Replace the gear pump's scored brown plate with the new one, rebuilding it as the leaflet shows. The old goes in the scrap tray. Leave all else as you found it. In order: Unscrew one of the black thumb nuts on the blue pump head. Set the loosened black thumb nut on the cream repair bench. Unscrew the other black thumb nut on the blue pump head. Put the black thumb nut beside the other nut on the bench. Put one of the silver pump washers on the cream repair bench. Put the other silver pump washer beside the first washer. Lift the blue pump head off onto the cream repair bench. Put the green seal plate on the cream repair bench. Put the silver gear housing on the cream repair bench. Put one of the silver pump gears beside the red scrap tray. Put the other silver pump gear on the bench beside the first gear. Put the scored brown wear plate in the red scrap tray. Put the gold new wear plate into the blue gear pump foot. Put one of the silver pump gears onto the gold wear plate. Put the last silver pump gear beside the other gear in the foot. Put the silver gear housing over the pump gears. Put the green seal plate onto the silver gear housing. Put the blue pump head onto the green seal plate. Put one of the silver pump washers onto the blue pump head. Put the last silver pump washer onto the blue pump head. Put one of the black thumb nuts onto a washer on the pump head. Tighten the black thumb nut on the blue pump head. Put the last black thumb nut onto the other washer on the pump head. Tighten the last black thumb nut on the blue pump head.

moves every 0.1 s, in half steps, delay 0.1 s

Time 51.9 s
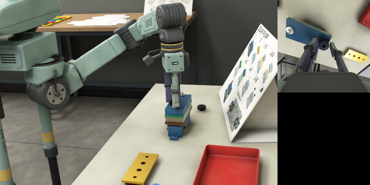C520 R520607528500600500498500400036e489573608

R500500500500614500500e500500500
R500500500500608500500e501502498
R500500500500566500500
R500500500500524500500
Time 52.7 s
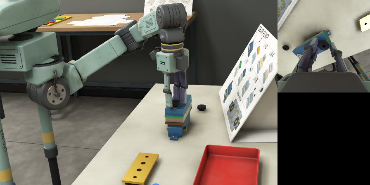C520 R520607528500600500426500433033e489574608

R500500500
hold
hold
R502500501500492500492
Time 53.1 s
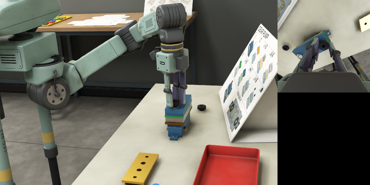C520 R520607528500600500426500433028e489574608

R502500501500454500500
R502500501500412500500
R502500501500390500500e472450504
R502500501500386500500
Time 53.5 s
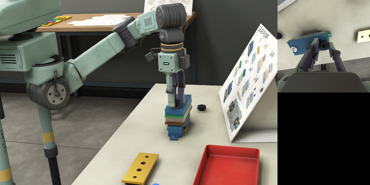C520 R520607528500600500468500405028e486569608

R502500501500382500500e484472501
R502500501500382500500e492488501
R502500501500384500500e497498500
R502500501500382500500e502504501
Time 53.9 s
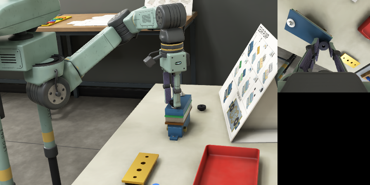C520 R520607528500600500539500408028e484565608

R500500503500384500500e499498502
R500500503500384500500e500502503
R500500503500384500500e496498502
R499500502500384500500e499500502
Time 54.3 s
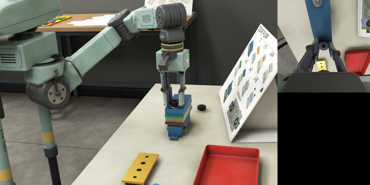C520 R520607528500600500597500476028e484565608

R499500502500382500500e499500502
R499500502500382500500e502504501
R499500502500386500500e502506501
R499500502500386500500e503506502
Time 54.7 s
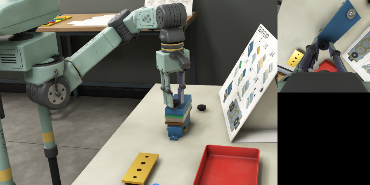C520 R520607528500600500583500555028e484565608

R499500502500384500500e499498502
R499500502500382500500e502502501
R499500502500386500500e499500502
R500500500499384502500e499500502
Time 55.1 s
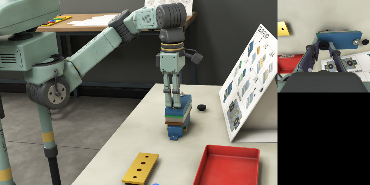C520 R520607528500600500525500597028e484565608

R500500500499386502500e500502500
R500500500500386500500e497498500
R500500500500384500500e502504501
R500500500500386500500e499500502
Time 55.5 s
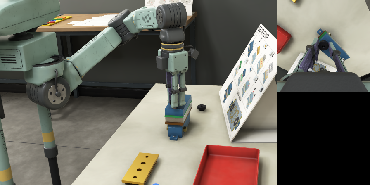C520 R520607528500600500437500578028e484565608

R500500500500386500500e499500502
R500500500500392500500
R500500500500432500500
R500500500500474500500
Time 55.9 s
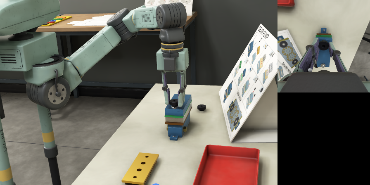C520 R520607528500600500402500522028e483564608

Re502504501
hold
R500500500500500500500
R500500500500500500510
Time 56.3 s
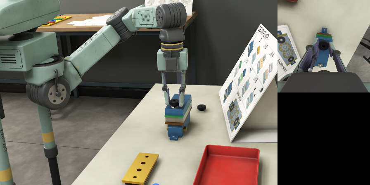C520 R520607528500600500402500517028e482563608

R500500500500500500508
hold
hold
R500500500500508500500
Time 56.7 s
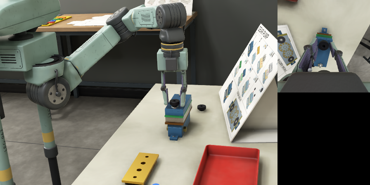C520 R520607528500600500401500517036e482563608

R500500500500546500500
R500500500500588500500
R500500500500608500500
R500500500500614500500e530552497
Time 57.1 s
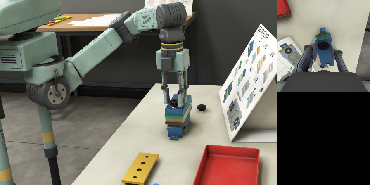C520 R520607528500600500417500556036e485566608

R500500500500614500500e520534497
R500502500500614500500e508514499
R500500500501614498500e497494500
R500500500501614498500e503506500
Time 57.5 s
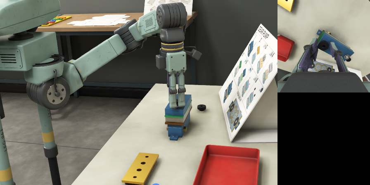C520 R520607528500600500496500600036e488573608

R500500500500612500500e500500500
R500500500500614500500e500500500
R500500500500616500500e496494502
R500500500500616500500e502504501
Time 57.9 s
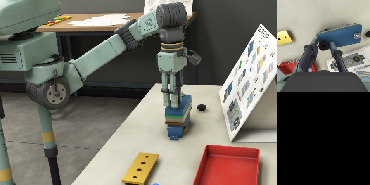C520 R520607528500600500562500578036e489573608

R502500501500614500500e500500500
R500500500500614500500e497496500
R500500500500616500500e499500502
R500500500500616500500e496494502
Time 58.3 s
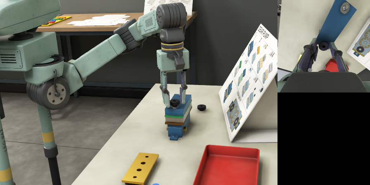C520 R520607528500600500600500508036e488573608

R500500500500614500500e503504500
R500500500500612500500e500500500
R501500498500616500500e500500500
R500500500500616500500e497496500
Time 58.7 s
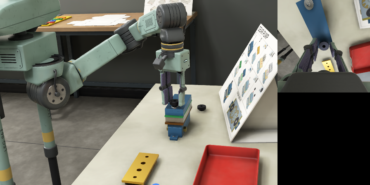C520 R520607528500600500565500424036e488573608

R500500500498614499500e502506501
R500500500500614500500e500504503
R500500500500612500500e497494500
R500500500500616500500e500498500
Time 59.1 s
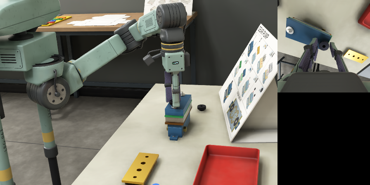C520 R520607528500600500499500400036e489574608

R500500500500616500500e506512499
R500500500501606498500e503506500
R500500500501568498500
R500498500500526500500
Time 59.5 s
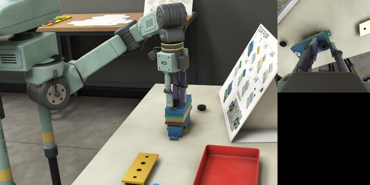C520 R520607528500600500429500430036e489574608

hold
R500500500500500500487e496494502
hold
hold
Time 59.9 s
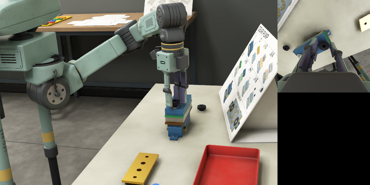C520 R520607528500600500426500433034e489574608

hold
hold
hold
R500502500500492500491
